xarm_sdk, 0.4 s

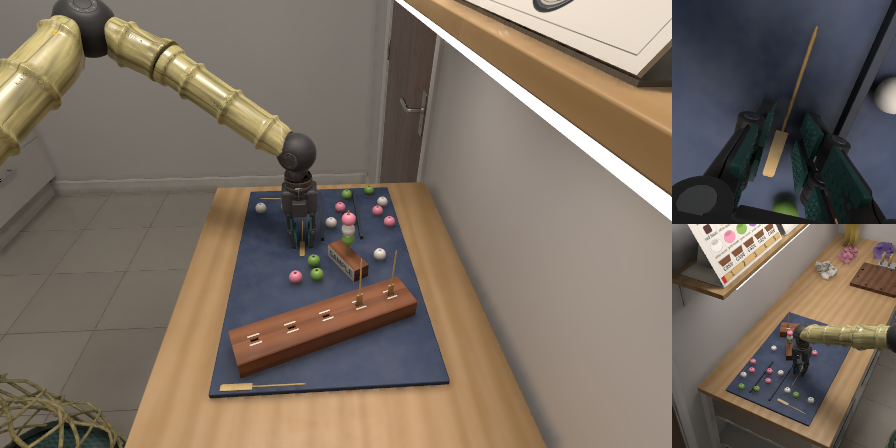R 585 -614 30, 0 -1 -100, 34 -94 1, 28. Base. Camera -141 -918 647, 77 23 -59, 29 -96 0
arm.set_servo_cartesian([584.9, -613.9, 30.4, 179.6, 0.0, 20.2])
arm.set_gripper_position(211)
base.move(0.0, 0.0, 0.0)

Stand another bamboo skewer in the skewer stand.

arm.set_servo_cartesian([585.3, -613.3, 26.1, 179.7, 0.1, 20.1])
arm.set_gripper_position(0)
